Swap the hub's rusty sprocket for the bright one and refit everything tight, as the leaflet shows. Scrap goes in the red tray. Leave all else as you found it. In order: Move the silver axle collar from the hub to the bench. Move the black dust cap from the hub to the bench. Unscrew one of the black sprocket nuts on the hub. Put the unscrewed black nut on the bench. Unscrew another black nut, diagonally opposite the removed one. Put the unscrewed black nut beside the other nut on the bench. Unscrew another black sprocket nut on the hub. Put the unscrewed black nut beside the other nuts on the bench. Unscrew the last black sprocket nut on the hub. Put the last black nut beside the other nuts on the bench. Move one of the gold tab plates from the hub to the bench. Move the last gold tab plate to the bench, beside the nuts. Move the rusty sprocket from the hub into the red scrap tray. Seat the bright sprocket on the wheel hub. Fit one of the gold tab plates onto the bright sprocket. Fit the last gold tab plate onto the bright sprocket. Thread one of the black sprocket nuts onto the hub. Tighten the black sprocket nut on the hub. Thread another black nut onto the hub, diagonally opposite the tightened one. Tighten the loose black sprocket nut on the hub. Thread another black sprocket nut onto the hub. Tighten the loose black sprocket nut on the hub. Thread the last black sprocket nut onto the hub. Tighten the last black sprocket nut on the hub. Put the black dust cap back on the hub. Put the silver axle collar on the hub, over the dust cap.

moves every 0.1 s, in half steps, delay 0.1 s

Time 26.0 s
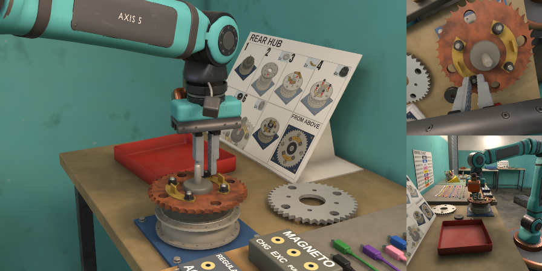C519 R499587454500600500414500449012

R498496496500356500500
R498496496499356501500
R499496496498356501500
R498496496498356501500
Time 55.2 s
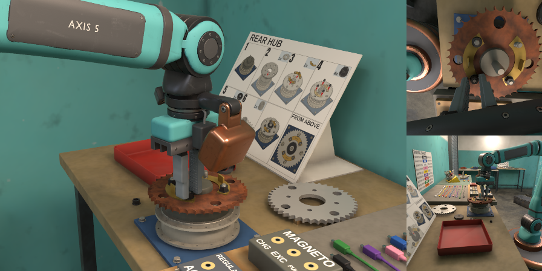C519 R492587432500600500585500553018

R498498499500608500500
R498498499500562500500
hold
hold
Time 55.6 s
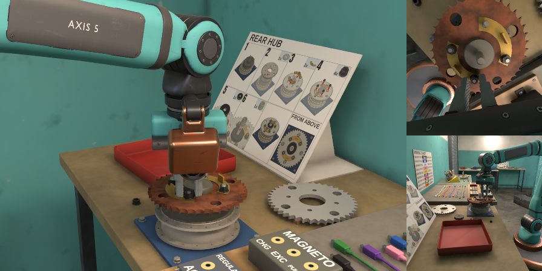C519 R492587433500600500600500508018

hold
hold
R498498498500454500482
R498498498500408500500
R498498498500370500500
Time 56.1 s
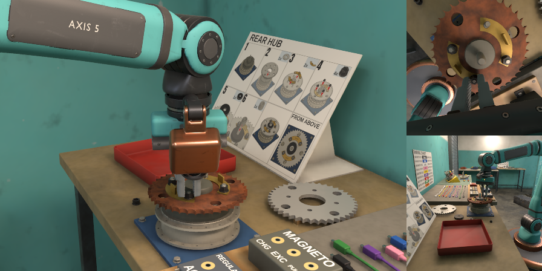C519 R492587433500600500596500528013

R499498498500358500500
R498498499500356500500
R498498499500356500500
R499498498500356500500
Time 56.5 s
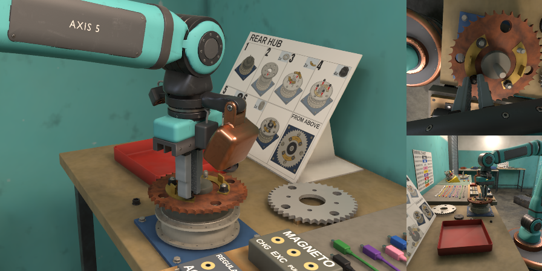C519 R492587433500600500546500589012

R497498499500356500500
R498498499500356500500
R498498498500356500500
R498498498500356500500
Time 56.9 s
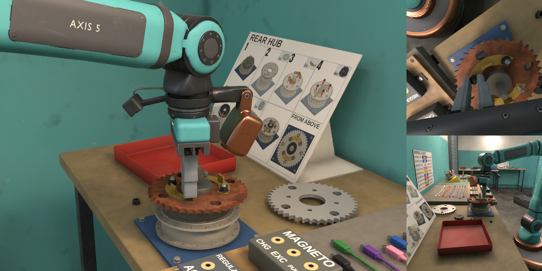C519 R492587433500600500465500594012

R497498497500356500500
R498498496500356500500
R497498497500356500500
R498498497500354500500
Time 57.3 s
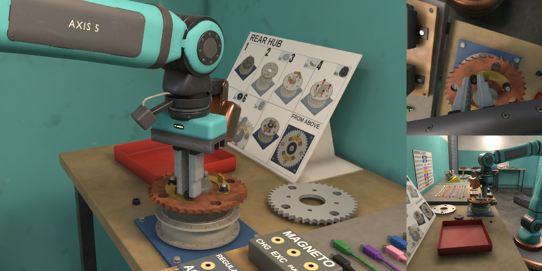C519 R492587433501600500407501537012

R499498496501354502500
R497498496498356502500
R498498496498356502500
R499498496498356500500
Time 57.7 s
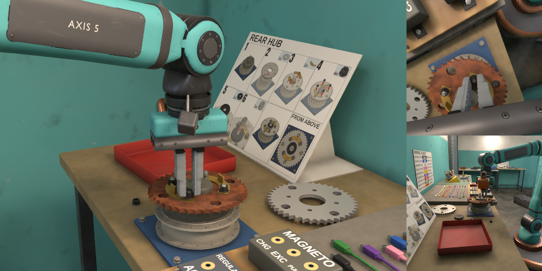C519 R492587433500600500410500456012

R499498497500356500500
R500498497500356500500
R499498496498356501500
R498498496498356501500
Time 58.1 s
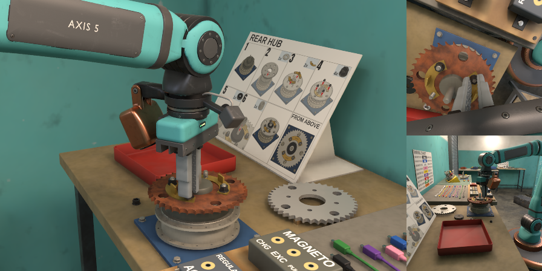C519 R492587433500600501472500404012

R499498496500356500500
R500498498500358500500
R500498498500392500500
R499498497498438499500
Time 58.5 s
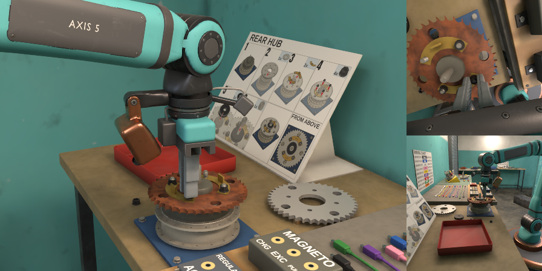C519 R492586433499600500542501409012

hold
hold
hold
R499498497500544500510
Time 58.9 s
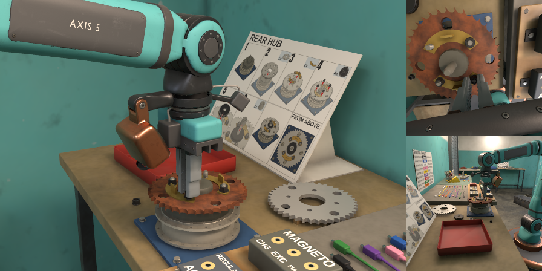C519 R492586433500600500557500418012

R499498497500588500506
R499498497500622500500
R498498499500634500500
R498498500500636498500
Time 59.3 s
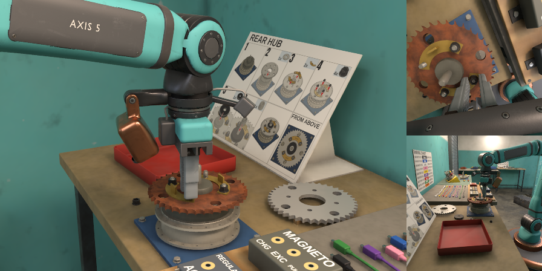C519 R492586432499600500503500400018

R498498500500636498500
R498498498500636500500
R499498498500636500500
R499498498500636500500
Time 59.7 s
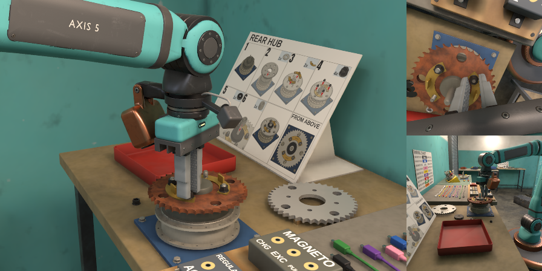C519 R492587433500600500432500427018

R499498499500636500500
R498498499501636498500
R498498499501636498500
R499498498500636498500
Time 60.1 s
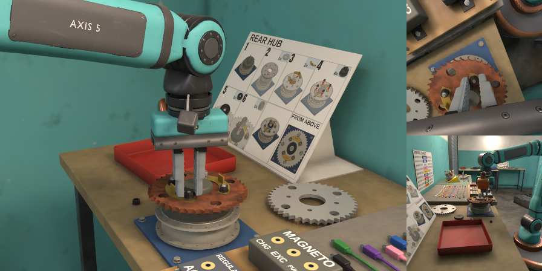C519 R492587433500600500400500497018

R498498498500636500500
R500498498500636500500
R499498498500630500500
R499498498500592500500
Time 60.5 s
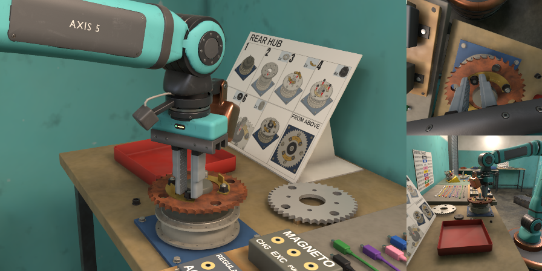C519 R492587432500600500427500568018

R499498499501550499500
hold
hold
hold
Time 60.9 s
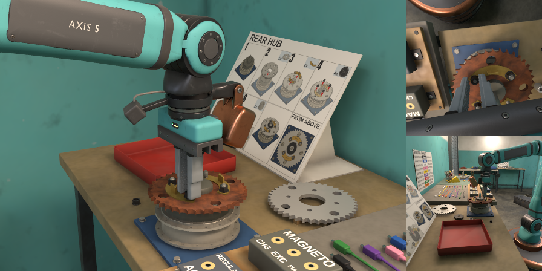C519 R492587432500600501443500582018

hold
R498498499500456500482
R498498499500414500500
R498498499498378499500
R499498499500366500500
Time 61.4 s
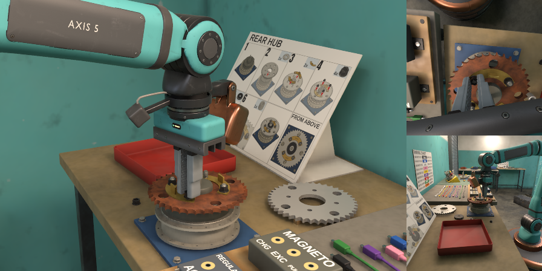C519 R492587433500600500417500556012

R499498498500364500500
R497498499500364500500
R498498498500364500500
R498498500500364500500
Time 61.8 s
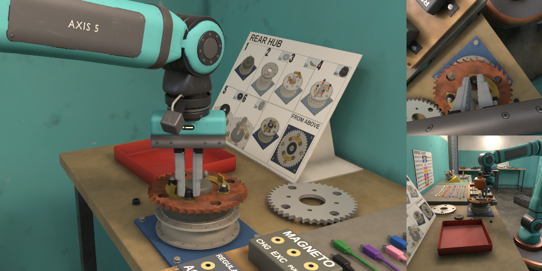C519 R492587433500600500400500491012

R498498500500364500500
R498498499500364500500
R498498499499364502500
R497498500499362501500
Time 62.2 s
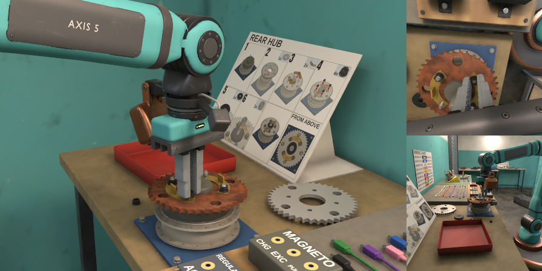C519 R492587433500600500436501423012

R497498499498362501500
R497496499500364500500
R496494499500364500500
R496494498500372500500
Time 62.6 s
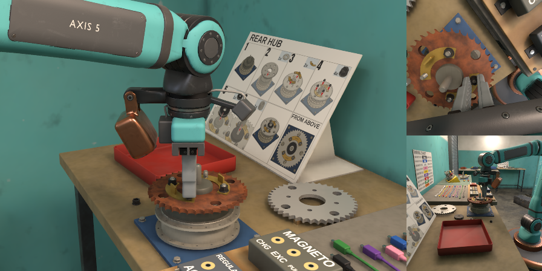C519 R492586433500600500509500400012

R496494499500408500500
R496494499500450500500
hold
hold
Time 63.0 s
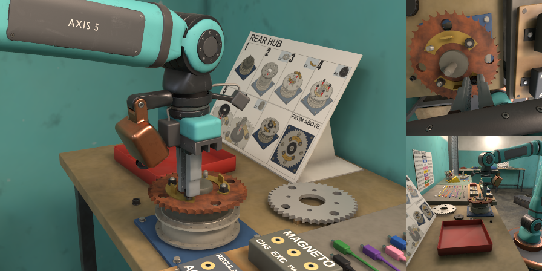C519 R492586433500600500557500418012

hold
hold
R497488498
R496480499499506502500
R490468508499532502500
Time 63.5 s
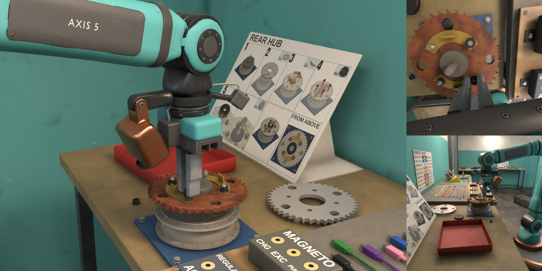C519 R492586433500600500557500418012

R480464518500564500500
R465472537500594500500
R453484550500610500500
R442494561500618500500
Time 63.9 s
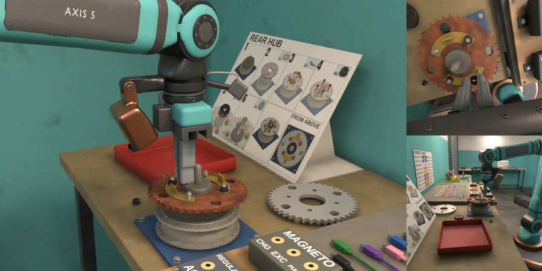C519 R488581436500600500524500403012

R439496565502620500500
R439498565502622500500
R439498565502622500500
R439500564502622499500
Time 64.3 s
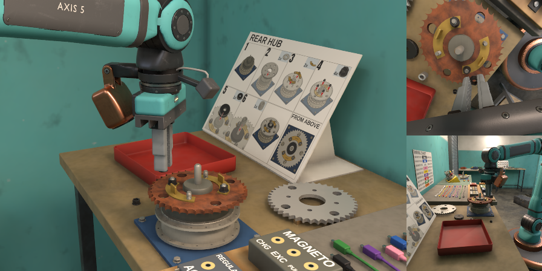C519 R479580447500600499456500410012

R439502565503622501500
R440504563503622500500
R445510558502624501500
R449518552502626501500
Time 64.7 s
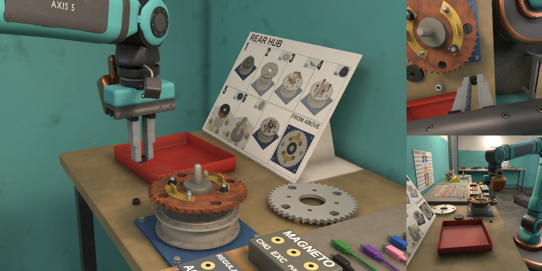C519 R469581458500600500408500460012

R455528546502626501500
R462538539500628500500
R469548531500630500500
R476562522500634500500
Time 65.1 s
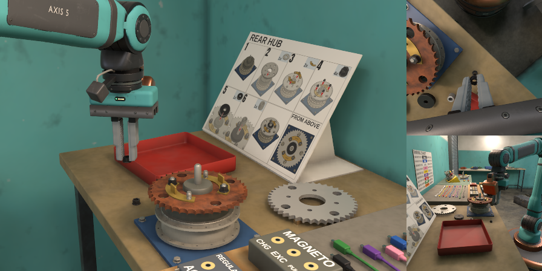C519 R462586466500600500405500531012

R482574514502632499500
R488588508502602499500
R494594503501566499500
R498582499
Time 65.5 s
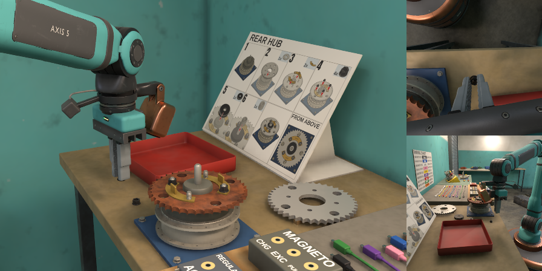C519 R459599469500600500446500584012

R499560497500512500500
R499534497
R499514497500500500510
hold
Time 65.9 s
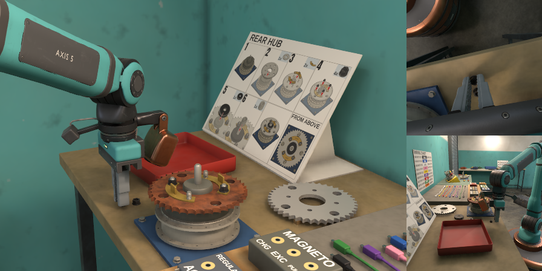C519 R459609469500600500454500589014

hold
hold
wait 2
R499478497
R499456497500504500500
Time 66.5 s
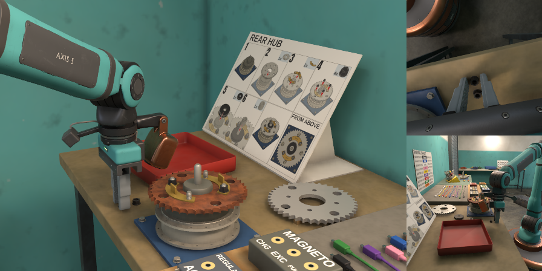C519 R459609469500600500454500589022

R501422498500520500500
R502398496500544500500
R509388491500580500500
R518392482500612500500
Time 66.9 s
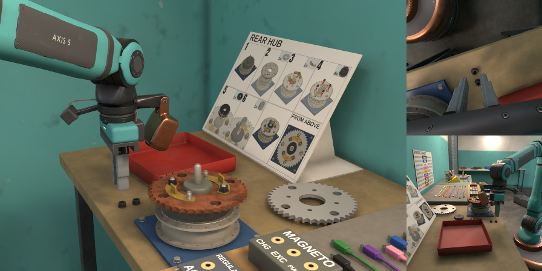C519 R459595468500600500473500596022

R533410470500632500500
R546430459500640500500
R563454444500642500500
R575470431499642498495
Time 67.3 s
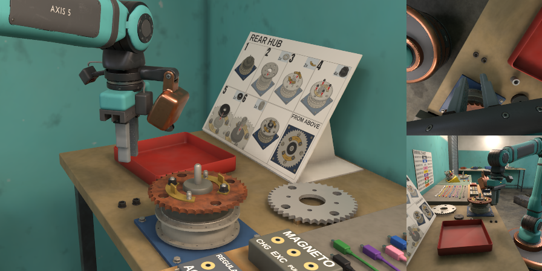C519 R466582463499600500548500588022

R587484422499642498500
R590496420497640500500
R575512432497628500500
R556528449498608499500
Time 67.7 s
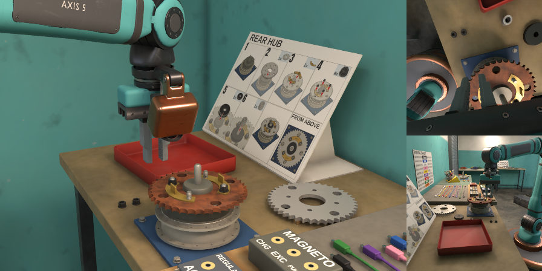C519 R480581450499600500597501526017

R531536471499570498500
R512536485500536498500
R502524494
R498510498500502500500
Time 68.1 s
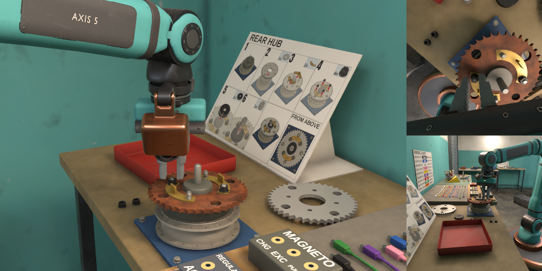C519 R484587447500600500600500495017

hold
hold
hold
R500498498500456500483
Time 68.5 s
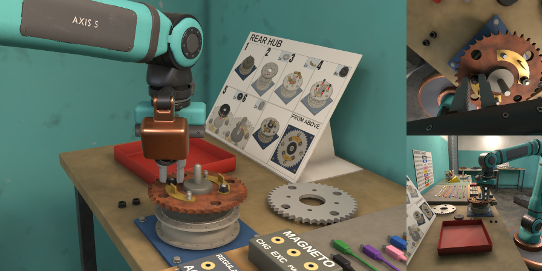C519 R484587447500600500600500495017

R500498498500410500500
R500498498500374500500
R498498498500362500500
R498498499500360500500
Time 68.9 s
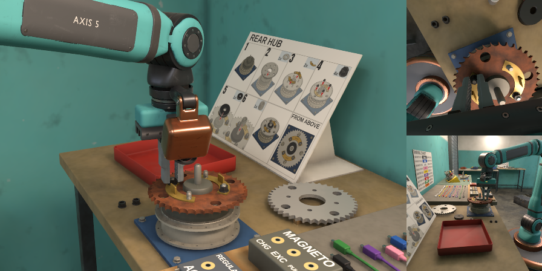C519 R484587447500600500586500551012

R498498499500360500500
R499498499500360500500
R497498500500362500500
R497498499500362500500
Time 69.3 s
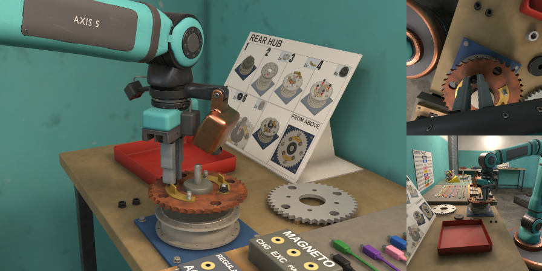C519 R484587447500600499523501597012

R498498499500360500500
R498498498502360502500
R498498498502360502500
R496498499502360501500
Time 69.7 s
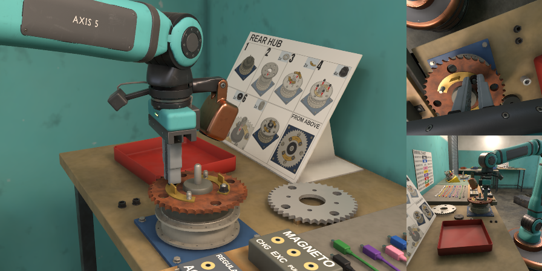C519 R484587447500600500446500584012

R497498498500360500500
R497498497500360500500
R497498499500360500500
R497498499501360502500
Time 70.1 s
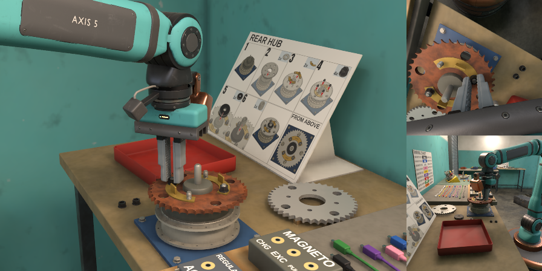C519 R484587447501600500402501519012

R498498498500362502500
R498498498500362502500
R498498498500360502500
R496498498499360502500
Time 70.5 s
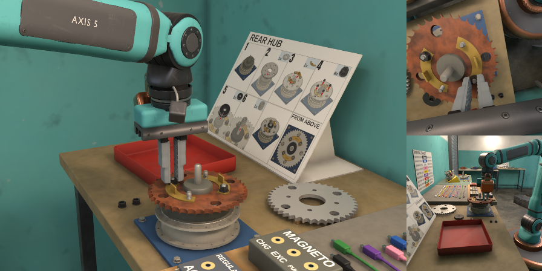C519 R484587447500600500418500443012

R497498498500360500500
R497498497500360500500
R497498499500360500500
R497498499498360501500
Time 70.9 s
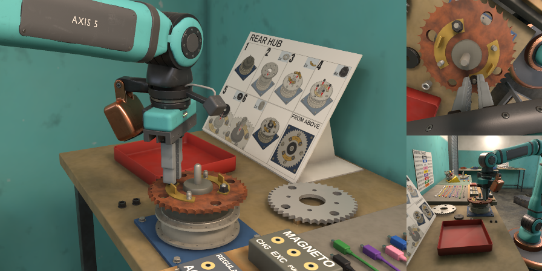C519 R484587447500600501485501401012

R498498498498360500500
R498498498498362500500
R499498498500392500500
R498498499500436500500
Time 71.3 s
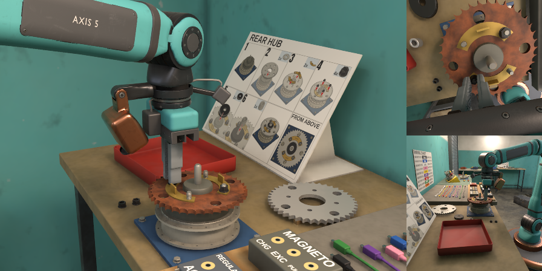C519 R484587447500600500558500419012

hold
hold
hold
hold
R499498499500546500510
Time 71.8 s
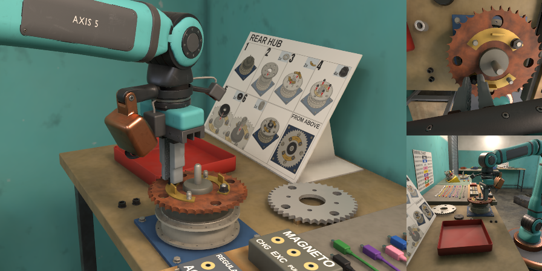C519 R484587447500600500567500426012

R499496499500592500506
R498496499500630500500
R498496499500642500500
R499498497500644500500
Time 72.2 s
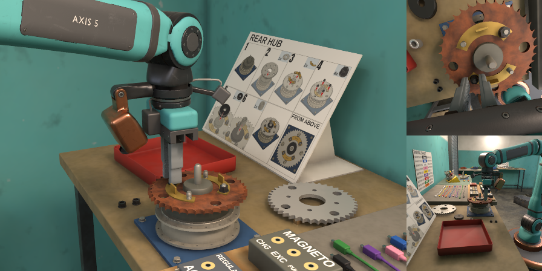C519 R484587447500600500523500403018

R498498498500644500500
R498498498500644500500
R498498499502644499500
R499498498502644499500
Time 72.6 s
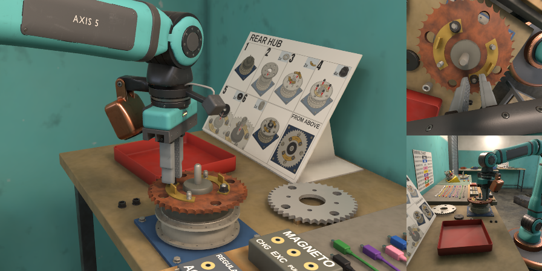C519 R484587447500600499444499417018

R499498498502644499500
R500498497500644500500
R499498497500644500500
R499498498500644500500
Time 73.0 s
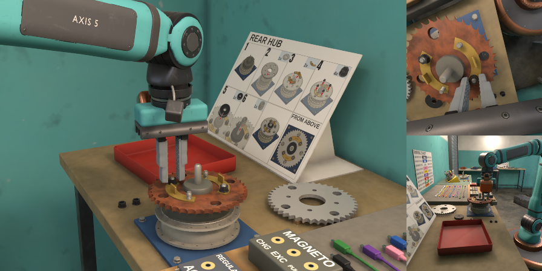C519 R484587447500600500401500486018

R498498498500644498500
R498498498500644498500
R497498499499644498500
R499498498500644500500
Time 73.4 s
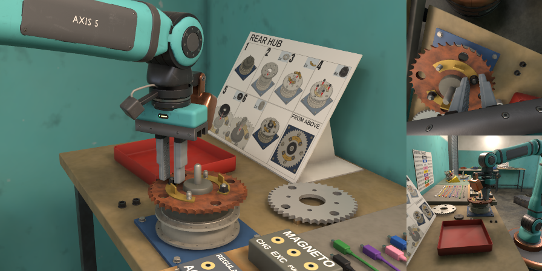C519 R484587447500600500423500564018

R499498499500644500500
R498496499500644500500
R498496499501644498500
R498498498500644498500
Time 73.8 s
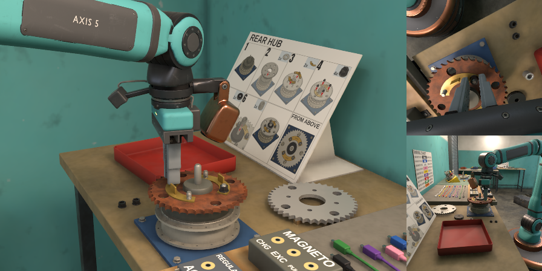C519 R484587447500600500495500600018

R500498498500644500500
R499498498500644500500
R500498500500644500500
R499500498500642500500
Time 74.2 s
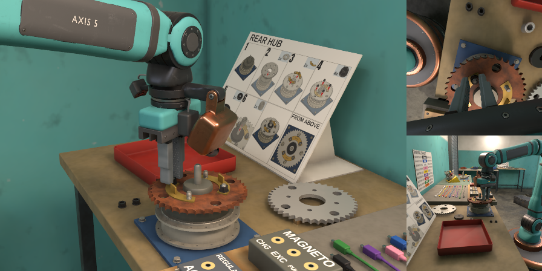C519 R484587447500600500570500571018

R498500499500608500500
R498500499500562500500
hold
hold
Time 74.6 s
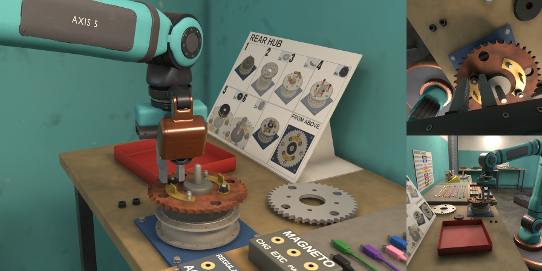C519 R484587447500600500598500521018

hold
hold
R498498498500454500482
R498498498500408500500
R499498498500370500500
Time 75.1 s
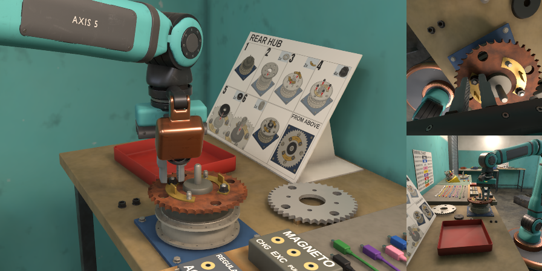C519 R484587447500600500595500532013

R497498497500358500500
R498498496500356500500
R497498497500356500500
R499498498500356500500
